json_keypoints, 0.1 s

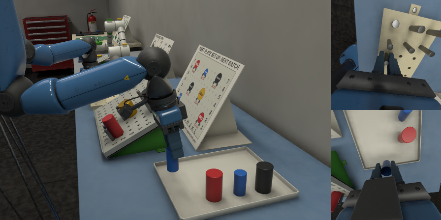R 380 -407 111, 18 -7 -98, -34 -94 0, 29. L 502 369 45, 0 0 -100, 94 -34 0, 14. Base. Camera -27 -945 474, 54 76 -36, 81 -59 -4
{"right": {"points": [358.5, -398.7, 228.3, 388.7, -383.7, 110.5, 372.0, -429.6, 110.5]}, "left": {"points": [502.5, 369.6, 165.3, 518.3, 363.6, 45.2, 486.2, 375.3, 45.3]}, "base": [0.0, 0.0, 0.000]}

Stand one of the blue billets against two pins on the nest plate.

{"right": {"points": [358.4, -398.5, 228.7, 383.6, -397.2, 110.9, 376.8, -416.0, 110.9]}, "left": {"points": [502.4, 369.8, 165.3, 511.6, 366.2, 45.3, 492.8, 373.0, 45.3]}}
